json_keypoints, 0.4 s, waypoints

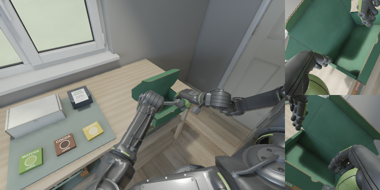R 391 3 915, 28 -2 -96, 96 -5 28, 32, tips 15 24 124, 21 70 125, 4 70 125, -13 70 122, -27 72 109. L 436 164 915, 2 -1 -100, -82 58 -2, 96, tips 15 12 123, 21 -106 124, 4 -106 125, -13 -107 121, -28 -104 102. Base. Camera 133 454 1425, 58 -45 -68, -60 -80 2
{"right": {"points": [357.3, 5.2, 1029.9, 366.1, 4.3, 907.5, 415.6, 1.7, 921.9], "thumb": [15.0, 23.5, 124.2], "index": [20.7, 70.0, 125.4], "middle": [3.8, 70.3, 125.2], "ring": [-12.7, 70.3, 121.6], "little": [-27.2, 72.1, 109.5]}, "left": {"points": [434.0, 165.1, 1034.6, 388.9, 197.9, 913.5, 483.5, 130.8, 915.7], "thumb": [15.1, 12.0, 122.9], "index": [20.9, -105.6, 124.3], "middle": [3.7, -106.2, 125.5], "ring": [-12.9, -107.0, 121.5], "little": [-28.1, -104.2, 102.0]}, "base": [0.0, 0.0, 0.000]}

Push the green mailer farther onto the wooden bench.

{"right": {"points": [327.0, 29.0, 950.4, 333.5, 28.3, 827.7, 384.1, 25.7, 841.7], "thumb": [14.9, 23.7, 124.2], "middle": [3.7, 70.2, 125.1], "ring": [-12.4, 70.9, 121.5], "little": [-28.0, 71.4, 109.2]}, "left": {"points": [438.7, 236.9, 1044.6, 385.2, 255.1, 923.8, 495.0, 217.6, 925.4], "thumb": [15.1, 12.3, 123.5], "index": [20.9, -105.9, 124.3], "middle": [3.7, -106.4, 125.5], "ring": [-12.7, -107.0, 121.4], "little": [-28.2, -104.2, 102.0]}, "base": [0.3, 0.0, 0.000]}
